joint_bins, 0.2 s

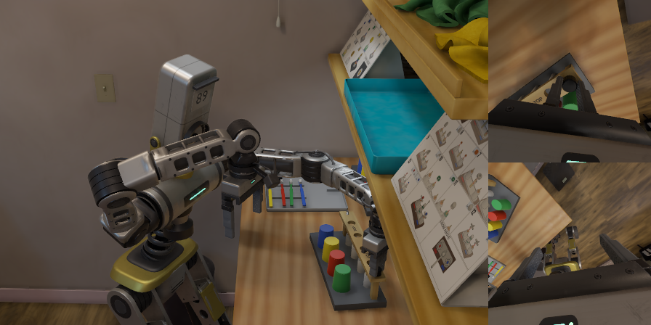R joints 153 33 -118 91 -40 102 -130, 367 -167 1230, 0 0 -100, 0 -100 0, 110. L joints 92 18 -87 49 -91 94 -160, 594 159 964, 0 0 -100, -20 -98 0, 27. Torso joints 386. Base. Camera 936 -1092 1932, -47 76 -46, 85 52 -1

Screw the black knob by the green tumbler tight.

128 128 128 128 128 128 128 255 128 128 128 128 128 128 109 55 128 128 128 128
